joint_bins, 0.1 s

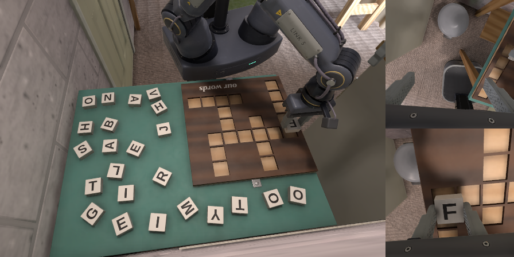R joints -29 48 -7 80 -15 62 48, 516 -23 65, 0 -1 -100, -27 -96 0, 41. L joints -17 25 -7 73 -17 87 13, 501 201 244, 0 0 -100, 0 -100 0, 110. Torso joints 481. Base. Camera 697 -434 615, -44 20 -88, 38 92 1

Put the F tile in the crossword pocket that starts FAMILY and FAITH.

128 131 128 127 128 126 129 77 128 128 128 128 128 128 128 255 128 128 128 128
